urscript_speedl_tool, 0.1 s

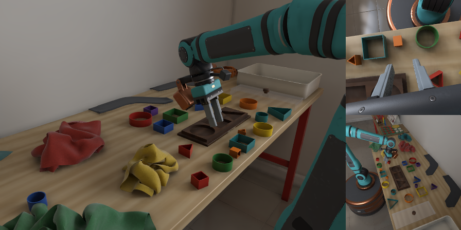R 145 354 796, 33 92 -22, -55 0 -83, 36. Camera 462, 1 39 92, 100 -3 0

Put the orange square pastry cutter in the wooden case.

speedl(in_tool([0.072, -0.028, 0.162, -0.11, 0.23, 0.17]), a=5)
rq_move(171)
